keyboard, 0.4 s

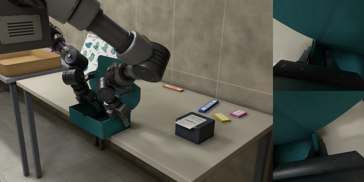R -51 543 1109, 33 88 34, 72 0 -70, 9. L -203 535 1258, 36 86 35, 71 0 -71, 48. Base. Camera 1353, 0 34 94, 100 0 0

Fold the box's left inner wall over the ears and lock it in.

R> x2 L> a8 f1 w8 x46
